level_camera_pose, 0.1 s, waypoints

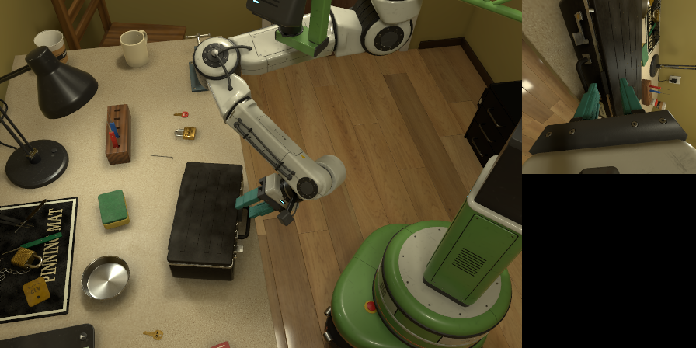R -31 969 641, -76 64 5, -64 -77 3, 38. Camera 1876, 0 79 61, 100 0 0
R492742410424564505436423503038

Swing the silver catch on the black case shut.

R494745406425565505435424503000
